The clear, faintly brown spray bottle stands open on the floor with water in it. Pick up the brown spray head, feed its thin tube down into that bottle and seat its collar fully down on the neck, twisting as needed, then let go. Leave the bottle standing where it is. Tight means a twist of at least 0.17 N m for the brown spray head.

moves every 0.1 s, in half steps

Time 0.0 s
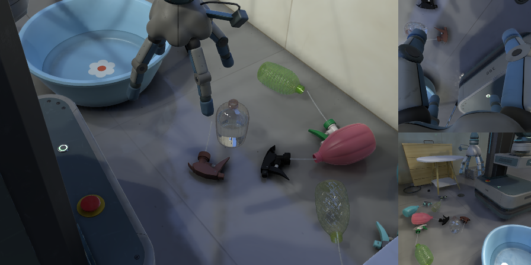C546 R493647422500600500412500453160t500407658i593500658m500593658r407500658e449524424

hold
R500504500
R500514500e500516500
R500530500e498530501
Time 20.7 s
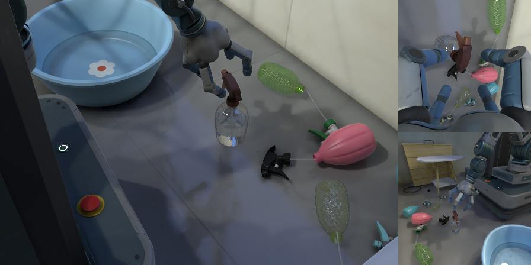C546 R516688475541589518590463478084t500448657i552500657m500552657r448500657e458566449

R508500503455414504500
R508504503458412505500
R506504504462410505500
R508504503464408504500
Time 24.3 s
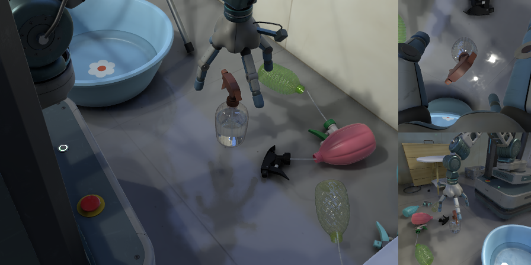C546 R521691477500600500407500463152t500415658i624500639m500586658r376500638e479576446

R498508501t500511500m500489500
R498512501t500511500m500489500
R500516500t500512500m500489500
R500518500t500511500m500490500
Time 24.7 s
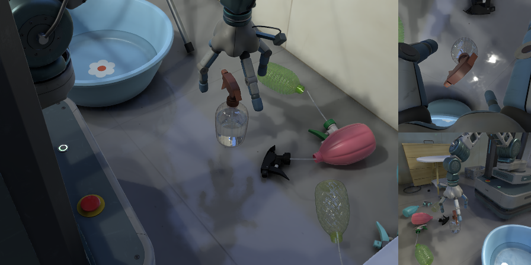C546 R521694477500600500407500462125t500429658i624500639m500573658r376500638e480578447

R500518500t500511500m500490500
R500518500t500511500m500489500
R501516502t500511500m500489500
R500514500t500512500m500489500
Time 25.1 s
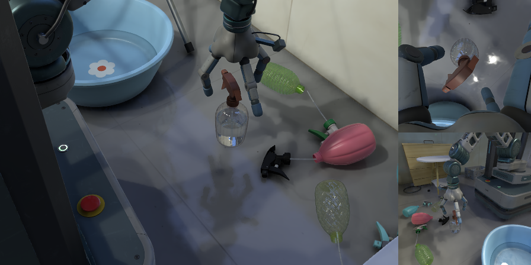C546 R521698478500600500407500463102t500441658i624500639m500562658r376500638e481580448

R500512500t500512500m500489500
R500510500t500512500m500489500
R500508500t500512500m500488500
Rt500513500m500487500
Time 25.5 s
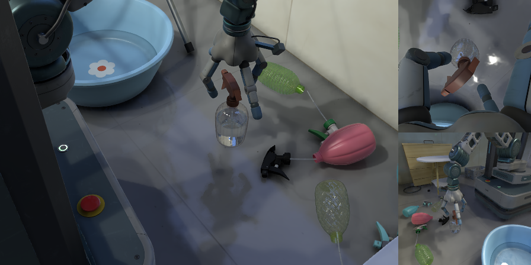C546 R521700477500600500407500463071t500458658i624500639m500548658r376500638e482582448

R500502500t500513500m500487500
Rt500513499m500486499
Rt500512499m500486499
Rt500505500m500487500
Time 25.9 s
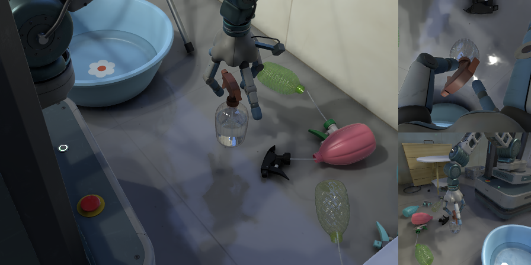C546 R521700478500600500407500463039t500474657i624500639m500532657r376500638e482582448

Rt500504500m500490500
Rt500507497i499500500m500490496r501500501
Rt500501500i500500499m500499500r500500499
Rt500503501m500496501r500500499
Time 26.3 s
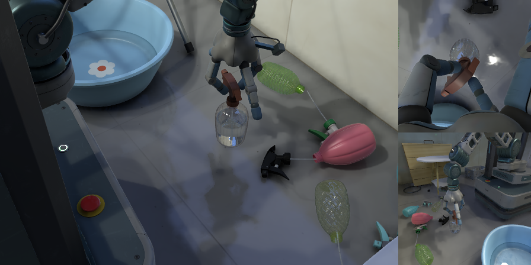C546 R521700478500600500407500463026t500478656i623500639m500523656r377500639e482582448

R500502500i501500499m500499502r499500499
Rt500504501m500496501
R500502500t500505500m500494500
Rt500506500m500494500
